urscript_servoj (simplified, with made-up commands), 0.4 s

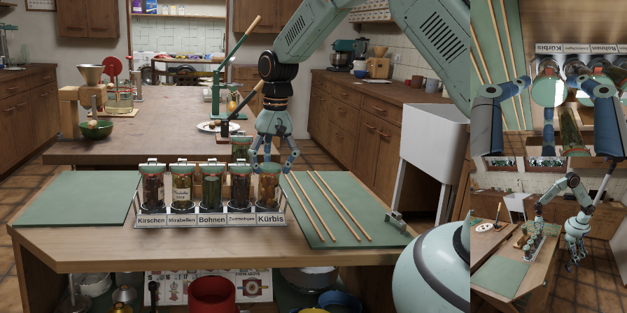R joints 109 40 94 11 49 -37, -199 -518 138, 0 -1 -100, 18 -98 2, 65, tips 0 -40 147, 35 20 146, -35 20 146. Torso joints 268. Base. Camera 646 -57 465, -79 -53 -30, -57 82 3
servoj([1.9095, 0.6960, 1.6392, 0.1915, 0.8505, -0.6433])
rq_move(138)
set_thumb([0.000, -0.040, 0.147])
set_index([0.035, 0.020, 0.146])
set_middle([-0.035, 0.020, 0.146])
set_torso([0.268])
set_base([0.000, 0.000, 0.0000])

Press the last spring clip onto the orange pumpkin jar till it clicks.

servoj([1.9258, 0.6476, 1.6549, 0.1848, 0.8845, -0.6069])
rq_move(137)
set_thumb([0.000, -0.041, 0.147])
set_index([0.036, 0.021, 0.146])
set_base([0.000, 0.000, -0.0001])
